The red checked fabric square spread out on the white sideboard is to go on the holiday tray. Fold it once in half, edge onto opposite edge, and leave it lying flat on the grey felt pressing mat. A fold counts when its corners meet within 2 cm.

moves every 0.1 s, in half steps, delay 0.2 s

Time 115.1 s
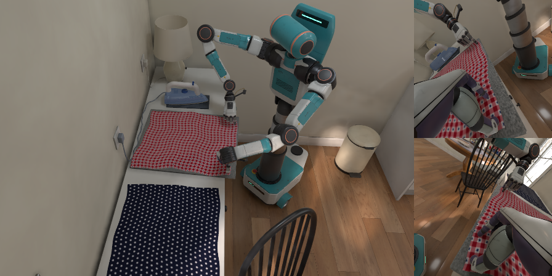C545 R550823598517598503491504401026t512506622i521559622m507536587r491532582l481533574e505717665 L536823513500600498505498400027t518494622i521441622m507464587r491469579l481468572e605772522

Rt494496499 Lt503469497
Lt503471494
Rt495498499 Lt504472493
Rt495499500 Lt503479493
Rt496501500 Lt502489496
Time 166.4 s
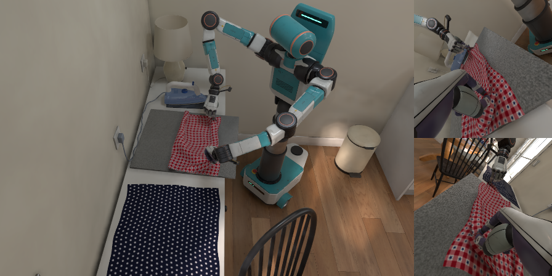C545 R521814598500600499477499403000t522547619i521561622m507536587r491531582l481533574e510698664 L517814510464593500500501400000t523451618i521437623m507464587r491469579l481468572e602750513

R524528501500498500500 L523526503504504497500
R508528502500498500500 L513528506503502499500
R496526503 L501524512
R494520499 L497518510
R495514497 L497512505
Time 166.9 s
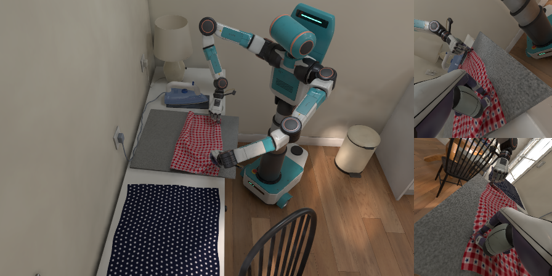C545 R525821598499600500479499402000t522547619i521561622m507536587r491531582l481533574e507705661 L521821511465594503499503400000t523451618i521437623m507464587r491469579l481468572e605755512

R496508498 L499506502
Li500505499
Li500508498
Li500511498
R499498502 L500500500
R497482501 L497484501i501509498
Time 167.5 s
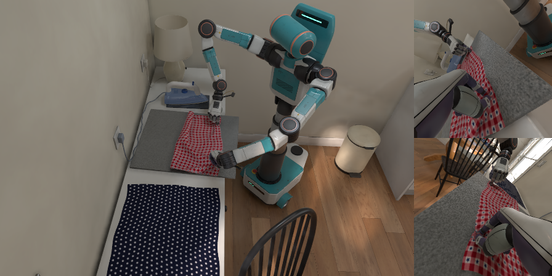C545 R525823597500600499479499402000t522547619i521561622m507536587r491531582l481533574e506707661 L521822511465594503499503400000t523452618i521438623m507464587r491469579l481468572e605755513

R496460503e514456507 L493462501499498497500i500510498e501474489
R493430505e528428516 L487430503500496496500i500506499e497456487
R487408507e541408525 L483408503502496496500i499504499e494450490
R485400508e553402529 L479400503502494496500i499503499e488448496
R482402509e561406530 L475402505501494494500e482450504
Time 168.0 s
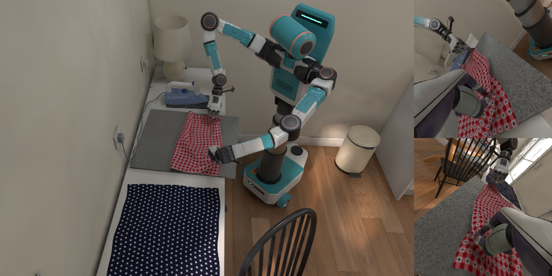C545 R523808598499600499479499402000t522547619i521561622m507536587r491531582l481533574e512693665 L518808512468595503501503400000t524452618i522438623m507464587r491469579l481468572e604747511

R478402509e568414530 L472404506501492494500e474450512
R474402507e572422530 L469406504501490494500e468448520
R472402506e571432529 L464406504499486493500
R468404506e569444528 L461408507498484495500
R462406508e564454525 L458410508497482501500
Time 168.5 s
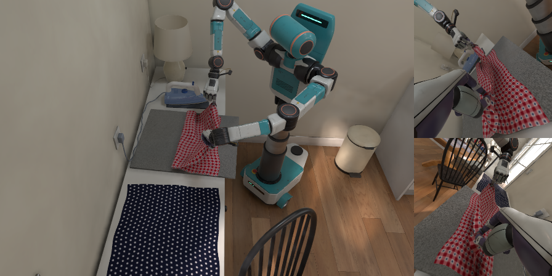C545 R516781600499600500479499402000t522547619i521561622m507536587r491531582l481533574e531670675 L510782513474596501511504401000t523452618i521437623m507464587r491469579l481468572e596733515

R460410509e556466521 L458414508495480506500
R457410505e547474519 L453414508492478512500
R453414505500498500500e534488521 L449416508493474514500
R447420507e514506530 L443422512495472515500
R442428509e495520533 L438432512496470518500
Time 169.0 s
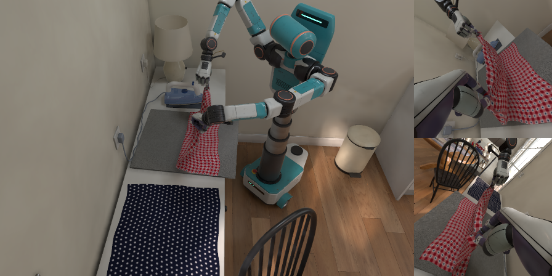C545 R504756602499600500480499402000t522547619i521561622m507536587r491531582l481533574e545662681 L497758515468594490531500405000t523452618i521437623m507464587r491469579l481468572e591719520

R436446511e478530527 L435448510496470521500
R433468509e469532513 L432470511497472523500
R429496507e460532500 L430496510496472525500
R427518508 L428520511498474526500
R428538509 L429542512498474526500
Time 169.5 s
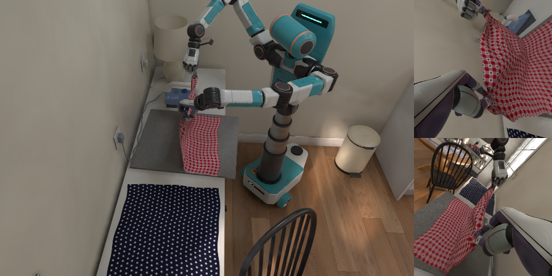C545 R486744605500600500480500402000t522547619i521561622m507536587r491531582l481533574e539669687 L478746517456587477556506417000t523452618i521437623m507464587r491469579l481468572e587715526

R433552509 L432558511499474524500
R444560510 L445564508497478523500
R456558507 L456566507496480521500
R469550504 L468558506496484518500
R477540502 L478548504496488513500
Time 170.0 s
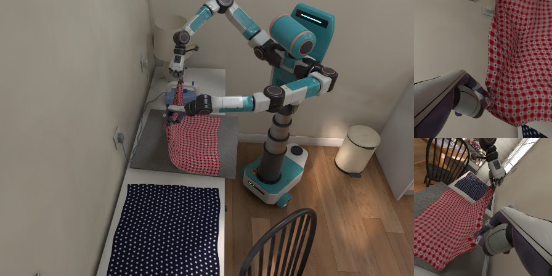C545 R469758607500600500480500402000t522547619i521561622m507536587r491531582l481533574e526681683 L461760520445576464570519431000t523452618i521437623m507464587r491469579l481468572e582727532

R487522503 L489528504498494508500
R497506501
hold
hold
hold
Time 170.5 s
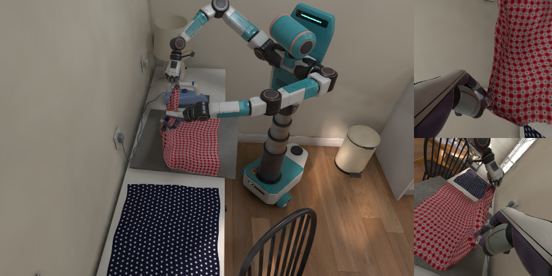C545 R466764608499600500480499402000t522547619i521561622m507536587r491531582l481533574e523685683 L458767520442571460573523435000t523452618i521437623m507464587r491469579l481468572e581731533

hold
L501500498
L501502498
hold
hold
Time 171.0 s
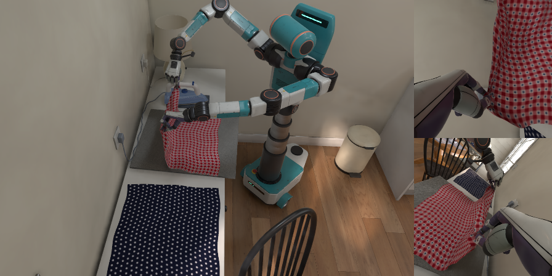C545 R466764608499600500480500402000t522547619i521561622m507536587r491531582l481533574e523685683 L458767520442571460573522435000t523452618i521437623m507464587r491469579l481468572e581732533

hold
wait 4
R513502500 L513498497500506496500
R526506497 L525500495498514490500
R538510495 L537504494497520483500
R547518495501502498500 L544512493499524479500
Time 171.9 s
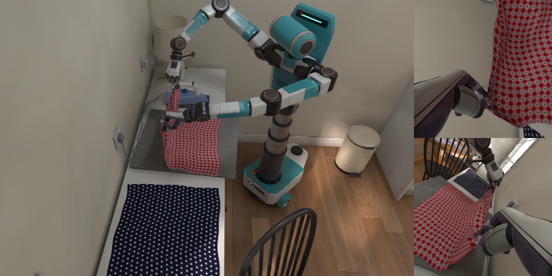C545 R467765608500600500480500402000t522547619i521561622m507536587r491531582l481533574e524684683 L459767520443573462571520433000t523452618i521437623m507464587r491469579l481468572e583731531

R554528496 L550518494498524477500
R555532496 L555526492499524475500
R558538496 L557532493499522475500
R557544493 L556542490498522477500
R558546491 L557546488499526479500e513506487
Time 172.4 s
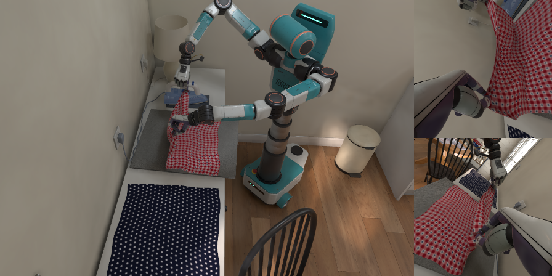C545 R481772606500600500479500402000t522547619i521561622m507536587r491531582l481533574e526680684 L473773518451583472557506418000t523452618i521437623m507464587r491469579l481468572e586732526

R560546492 L559546489500528482500
R559548494 L559546489501528485500
R557550493 L557550493502528487500
R556552495 L555552494503526490500
R555552494 L554554496503526490500
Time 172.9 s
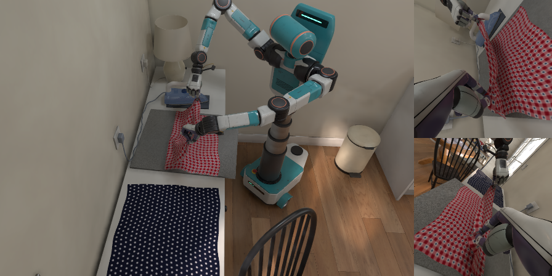C545 R497785604500600500479500402000t522547619i521561622m507536587r491531582l481533574e524680679 L489786515460590483534497406000t523452618i521437623m507464587r491469579l481468572e590736521

R553554493 L553554493504524493500
R551554492 L551554492504522496500
R547550492e472524462 L547550492504520497500
R539544493e474524462 L540544496504518497500
R531536496e479524470 L533536496503514499500
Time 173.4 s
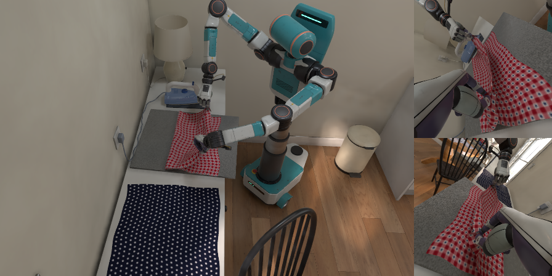C545 R512800602500600500479500402000t522547619i521561622m507536587r491531582l481533574e517685669 L503802514463593494511498401000t523452618i521437623m507464587r491469579l481468572e595745518

R526528497e484522479 L526528497502512501500
R516516499e490514488 L516516499
Re497504496
L501498503501500498500
L500498500
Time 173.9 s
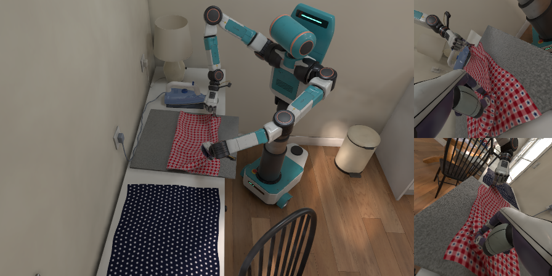C545 R519808601500600500479500402000t522547619i521561622m507536587r491531582l481533574e513689663 L510809513462593500501500400000t523452618i521437623m507464587r491469579l481468572e597748517

hold
hold
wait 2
R501500498
hold
hold
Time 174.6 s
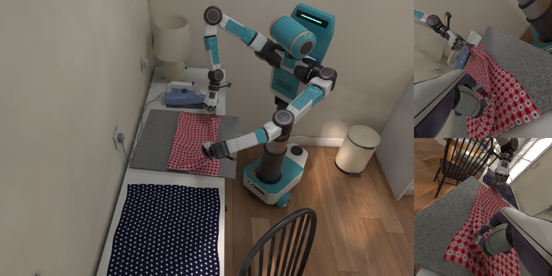C545 R519808601500600500479500402000t522547619i521561622m507536587r491531582l481533574e513689663 L510809513463593500501501400000t523452618i521437623m507464587r491469579l481468572e596748517

hold
R512504499 L514504498
R524508496 L525508495501502498500
R532512494 L534512490502502496500
R534514495e487522489 L535514493502502496500e530502479
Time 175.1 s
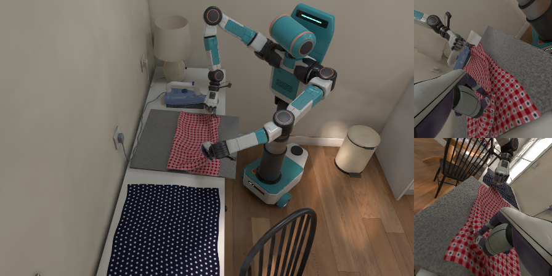C545 R520809600500600500479500402000t522547619i521561622m507536587r491531582l481533574e513690661 L512810513463593500500501400000t523452618i521437623m507464587r491469579l481468572e599749515

R531520496 L531520496502502496500e524502483
R526526497e483536494 L526522497502502496500
R513532500e483544507 L513530504502502496500
R503534504 L502532510
R496532504 L496530513
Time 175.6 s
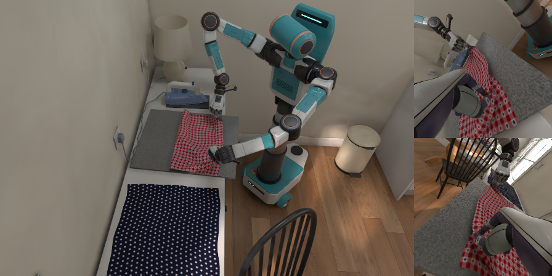C545 R528815598500600500479500402000t522547619i521561622m507536587r491531582l481533574e509699659 L520816511467594502499502400000t523452618i521437623m507464587r491469579l481468572e604751511

R494526499 L496522509
R495518497499500502500 L497514505
R496512498 L498510504
R498506499
Li500506499
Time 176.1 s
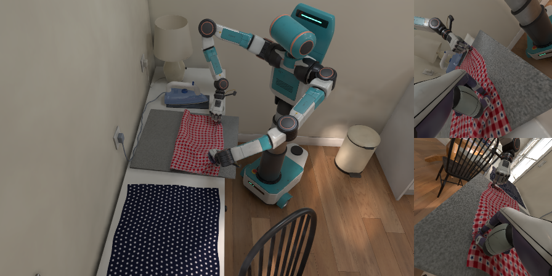C545 R527822599500600499479499402000t522547619i521561622m507536587r491531582l481533574e506706659 L519822514467594503498503400000t523452618i521438623m507464587r491469579l481468572e602754514

Li499509498
Li499511498
hold
Lt497516504i500511497
Lt497524504
Lt496530505i500510497
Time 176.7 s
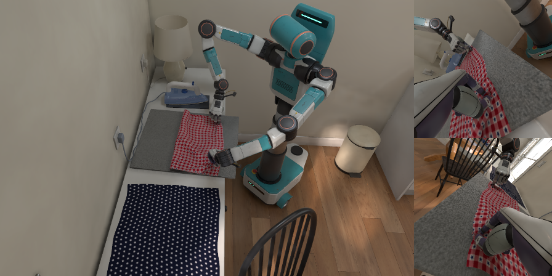C545 R527822599500600499479499402000t522547619i521561622m507536587r491531582l481533574e506706659 L519822514467594503498503400000t522455619i521440622m507464587r491469579l481468572e602754515

Lt496528503i500499501
Li500495502
Lt498515500i500493502
Lt496512499
Lt494510499
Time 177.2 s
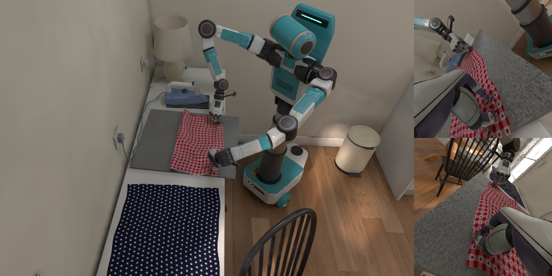C545 R527822599500600499479499402000t522547619i521561623m507536587r491531582l481533574e506706659 L519822514467594503498502400016t515485622i521444621m507464587r491469579l481468572e602754514

Lt494510498
Lt495511498
Lt504505500i501498500
Lt507500502
Lt507498502i501497501
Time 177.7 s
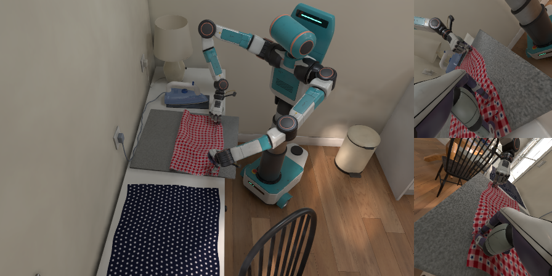C545 R527822599500600499479499402000t522547619i521561623m507536587r491531582l481533574e506706659 L519822514467594503499502400033t509500620i521442622m507464587r491469579l481468572e602754514

Rt498486504 Lt504498501
Rt498478503 Lt503497500i500499500
Rt497470505 Lt503495500
Rt497470503 Lt502495500i500501500
Lt500495500
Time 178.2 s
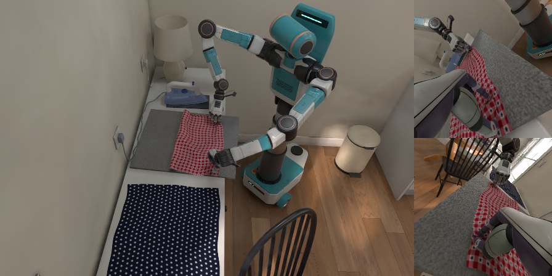C545 R527822598500600499479499402000t520533621i521559622m507536587r491531582l481533574e506706659 L519822514467594503498502400030t514497622i521440622m507464587r491469579l481468572e602754514

Rt498481500 Lt499498500
Rt498485500 Lt498501499
Rt498487500 Lt497504499
Rt498488500 Lt496506499
Lt502503500i499500500
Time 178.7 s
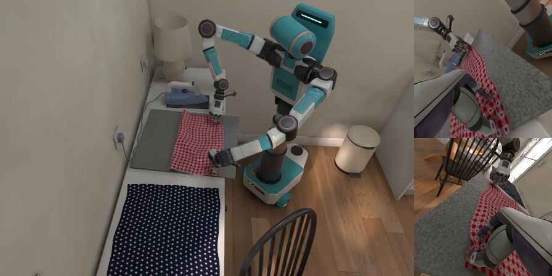C545 R527822598500600500479499402020t518512622i521559622m507536587r491531582l481533574e506705659 L519822514467594503499502400028t512496621i521441622m507464587r491469579l481468572e602754514

Lt505500501
Li499500500
L500502500t504498501
Lt503497501
Lt502497500i501500500
Lt501497500
Lt500497499
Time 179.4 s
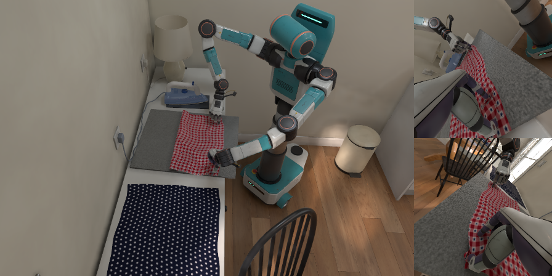C545 R527822598500600500479500402026t517506622i521559622m507536587r491531582l481533574e506705658 L519822513467594502499502400029t514497622i521441622m507464587r491469579l481468572e602754514

Lt499498499
Lt498500499
R501500503 L502498501t497502499
R501488503 L502486501t501503500i500499500
R499470502 L499468502t504502501
R491452500e518452513 L491450504t505501501
R483446498e522444513 L484446505
R481458497e519458512 L481458506i500501500
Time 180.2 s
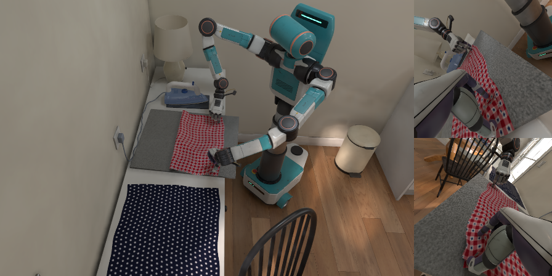C545 R526818599500600499479499402030t517503622i521559622m507536587r491531582l481533574e509699661 L519818514467594503499502400031t514498622i521441622m507464587r491469579l481468572e603751512

R489482499e509480504 L489480504
Re502496496
hold
Li500499500
hold
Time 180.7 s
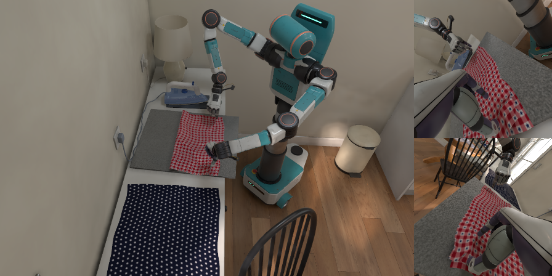C545 R523811598500600499479499402030t516503622i521559622m507536587r491531582l481533574e511694662 L516811515467594503498502400030t516498622i521442622m507464587r491469579l481468572e601748513

R491498500 L502498501
R474494498 L504498502502498501500
R454490497 L504496502504498502500i500501500
R437488496 L506496501504496504500
R427490495 L507496504506496505500
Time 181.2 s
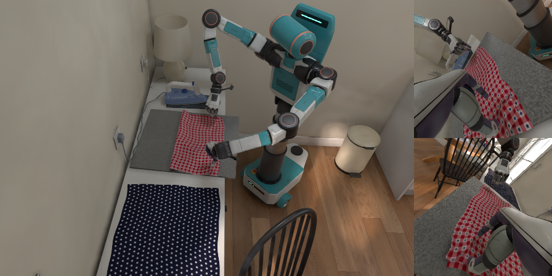C545 R519810598500600499479499402030t517503622i521559622m507536587r491531582l481533574e512693664 L516810515467594503499503400031t516498622i521441622m507464587r491469579l481468572e603749512

R424492496 L509498504507496504500
R425494498 L507498504507496504500i500499500
R424498500 L509500504504496504500
R425504503 L510504503504496504500
R426508505 L508508502507496504500
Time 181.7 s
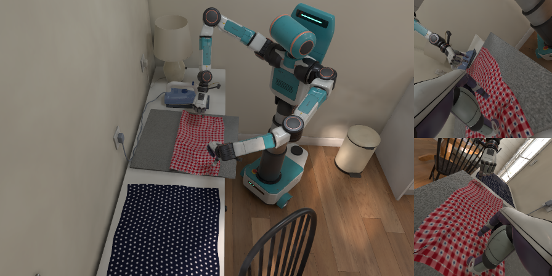C545 R499808597500600500479500402030t517503622i521559622m507536587r491531582l481533574e512696669 L518810516463593507503509400030t516498622i521441622m507464587r491469579l481468572e609751508

R428516506 L507512504507496504500i500501500
R430526505 L507518504506496505500
R441534506 L508524502505498503500
R457538505 L504526502504498502500
R473536504 L501524503i500499500
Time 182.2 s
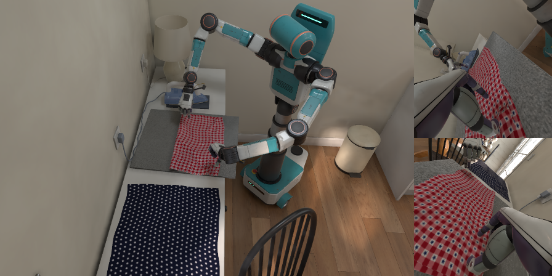C545 R478813598500600500479500402030t517503622i521559622m507536587r491531582l481533574e508708671 L520814517459591511506515401030t516498622i521441622m507464587r491469579l481468572e612755507

R485528504 L502520501
R493516501 L503514499
R497506501 L502506501
Li500501500
hold
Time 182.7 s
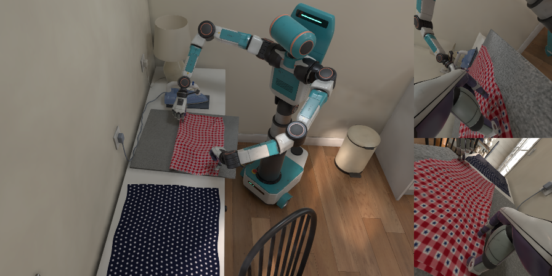C545 R473821599500600500479500402030t517503622i521559622m507536587r491531582l481533574e507716671 L520819517458590512507516401031t516498622i521441622m507464587r491469579l481468572e612758509

hold
R500500500 L502500501
R500502500 L502504501i500499500
R502504501 L500508500
R502506501 L500508500
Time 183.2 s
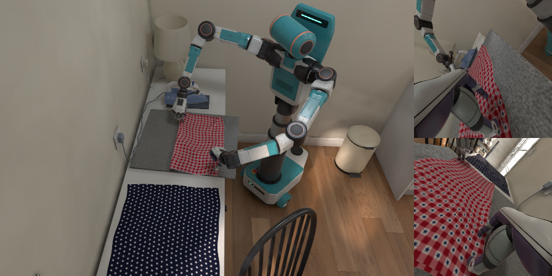C545 R472821599500600500479499402030t517503622i521559622m507536587r491531582l481533574e506716671 L520819517458590512507516401030t516498622i521442622m507464587r491469579l481468572e612758509

R500506500 L500508500
R500506500 L502510501t500499500i500501500
L502510501t499499501
Lt497499501
R499500502 L498506499t497499501
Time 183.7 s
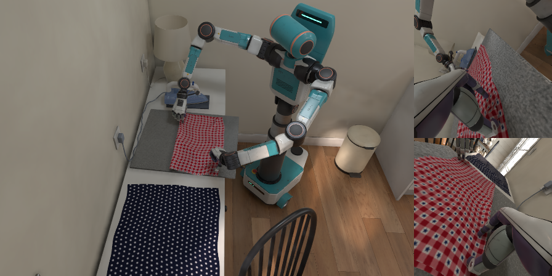C545 R472822599499600500479499402031t516502622i521559622m507536587r491531582l481533574e506717671 L520821517458590511507515401030t515497622i521441622m507464587r491469579l481468572e612759509

R497500501 L498506495t497501500i500499500
R497502501 L501504489t498502499
R496502500 L502504487t498504498
R496502500 L500502487t499505498
R495500502 L500502487i500501500
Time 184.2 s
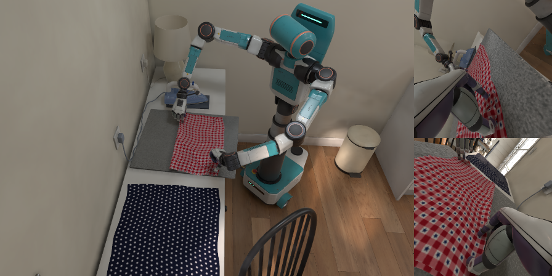C545 R472822599500600500479500402031t518502622i521559622m507536587r491531582l481533574e506717671 L521821515458590511507515401028t509495622i521441622m507464587r491469579l481468572e611759510

R495500502 L500502487t501502501
R496500500 L500504487t502500502
R496502500 L500504487
R496502500 L503506486i500499500
R497502501 L502506487
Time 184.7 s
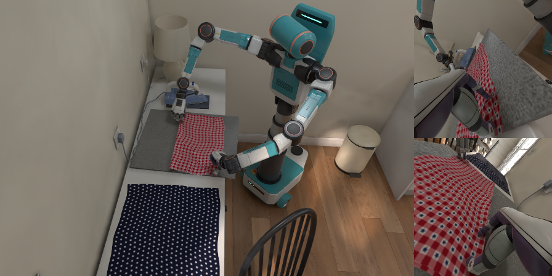C545 R471822599500600500479500402031t518502622i521559622m507536587r491531582l481533574e506718670 L520822512458590511507515401028t508495621i521442622m507464587r491469579l481468572e608759512

R497502501
L501504498
Li500501500
hold
hold
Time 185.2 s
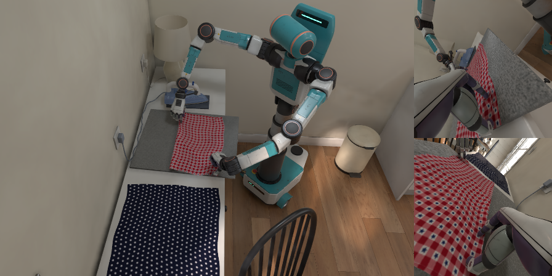C545 R470822599500600500479500402031t518502622i521559622m507536587r491531582l481533574e506718670 L520822510458590511507515401026t507493622i521441622m507464587r491469579l481468572e607759512

hold
L501494498500500500500
L502484496498498499500i500499500
L502476492495494502500
L501474485492492503500
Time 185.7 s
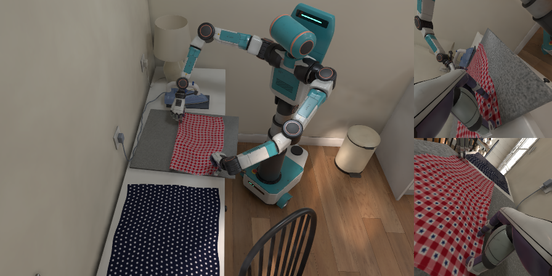C545 R470822599500600500479500402031t519502622i521559622m507536587r491531582l481533574e506718670 L521820509458590510507514401029t510497622i521442622m507464587r491469579l481468572e609758511

L500486478489490504500
L499500475489488504500i500501500
R502502501 L503512481492492503500
L501518489496496503500
L500520491497498501500
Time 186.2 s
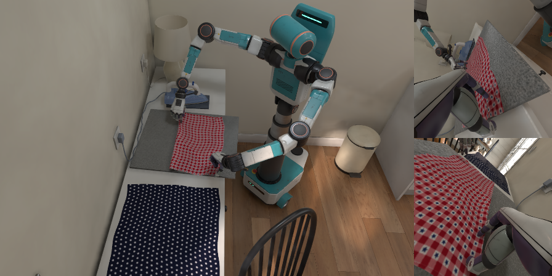C545 R470822600500600500479500402030t518503622i521559622m507536587r491531582l481533574e506718671 L521818504455589498515506401030t510498622i521441622m507464587r491469579l481468572e615757506

L500516496498498499500i500499500
hold
hold
hold
R501502503 Li500501500
